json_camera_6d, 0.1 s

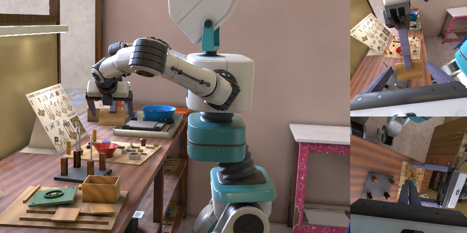R -217 -21 1757, -2 87 -49, 1 -49 -87, 4. L -217 -14 1744, -2 49 87, 100 3 0, 116. Base. Camera 573, 3 -98 -19
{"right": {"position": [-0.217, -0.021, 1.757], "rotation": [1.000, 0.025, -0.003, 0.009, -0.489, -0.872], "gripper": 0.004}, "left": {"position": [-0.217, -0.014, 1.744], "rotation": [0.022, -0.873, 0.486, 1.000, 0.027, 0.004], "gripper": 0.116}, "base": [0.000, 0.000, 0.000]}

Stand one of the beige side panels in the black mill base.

{"right": {"position": [-0.217, -0.021, 1.757], "rotation": [1.000, 0.026, -0.003, 0.009, -0.489, -0.872], "gripper": 0.000}, "left": {"position": [-0.217, -0.017, 1.738], "rotation": [0.022, -0.874, 0.486, 1.000, 0.027, 0.004], "gripper": 0.116}, "base": [0.000, 0.000, 0.000]}
